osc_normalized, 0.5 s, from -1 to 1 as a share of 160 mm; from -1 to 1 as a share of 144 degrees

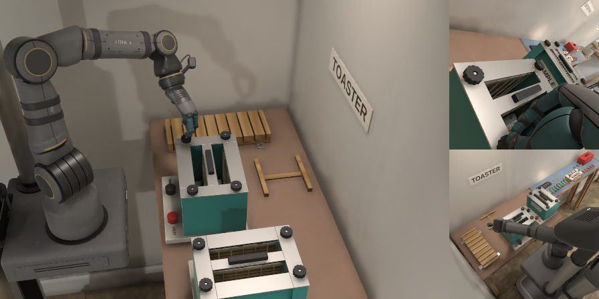R 353 127 189, 0 0 -100, 34 -94 0, 0, tips 16 34 102, 17 45 103, 4 49 103. Base. Camera 271 -900 1009, 13 75 -65, 99 -16 0

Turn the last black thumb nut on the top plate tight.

[0.003, 0.003, 0.049, 0.000, 0.000, 0.000, 0.72, -0.008, -0.086, 0.032, 0.006, 0.069, 0.028, 0.000, 0.043, 0.024, 0.000, 0.000, 0.000]
